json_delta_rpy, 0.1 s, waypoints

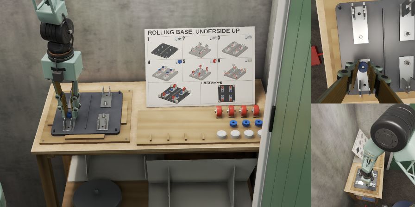R 576 -229 52, 0 0 -100, -20 -98 0, 24. Base. Camera -916 -568 1145, 81 1 -58, 0 -100 -2

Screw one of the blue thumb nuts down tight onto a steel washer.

{"arm": {"position": {"x": -0.1, "y": -0.1, "z": 0.7}, "rotation": {"roll": 0.0, "pitch": 0.0, "yaw": -29.5}, "grip": 0.08}, "base": {"forward": 0.4, "left": -0.1, "turn_left": 0.0}}
